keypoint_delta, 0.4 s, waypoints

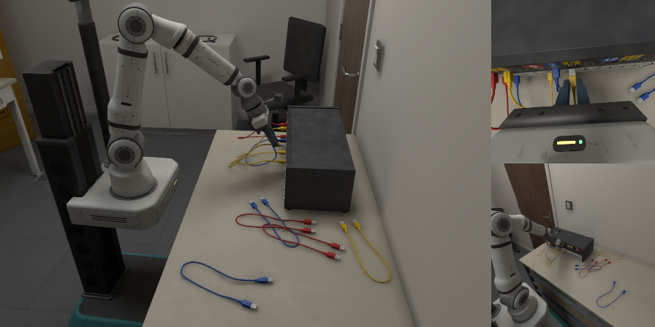R 93 624 1198, 47 88 -5, -10 0 -99, 12. Base. Camera 745, -1 51 86, 100 1 0

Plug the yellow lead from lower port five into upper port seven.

R518500498499501488502501512
